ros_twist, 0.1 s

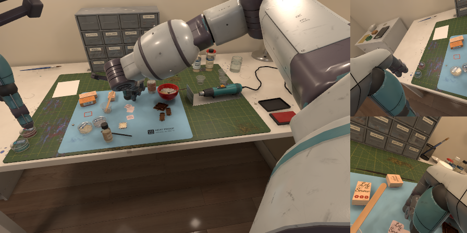R 788 -542 16, 19 -12 -98, 30 -94 17, 0, tips 30 53 100, 26 56 152, 9 55 93. L 690 -126 257, 0 0 -100, -100 0 0, 119, tips 22 14 152, 30 -130 154, 6 -130 154. Camera 225 -68 492, 46 -63 -63, -81 -59 0

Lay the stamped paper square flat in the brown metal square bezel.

right_twist: {linear: {x: 0.002, y: 0.006, z: 0.005}, angular: {x: 0.00, y: 0.00, z: 0.00}}
right_gripper: {position: 0.000}
right_thumb: {thumb_x: 0.000, thumb_y: 0.000, thumb_z: 0.000}
right_index: {index_x: -0.002, index_y: 0.011, index_z: 0.004}
right_middle: {middle_x: 0.000, middle_y: 0.000, middle_z: 0.000}
left_twist: {linear: {x: 0.000, y: 0.001, z: 0.000}, angular: {x: 0.00, y: 0.00, z: 0.00}}
left_gripper: {position: 0.119}
left_thumb: {thumb_x: 0.000, thumb_y: 0.000, thumb_z: 0.000}
left_index: {index_x: 0.000, index_y: 0.000, index_z: 0.000}
left_middle: {middle_x: 0.000, middle_y: 0.000, middle_z: 0.000}
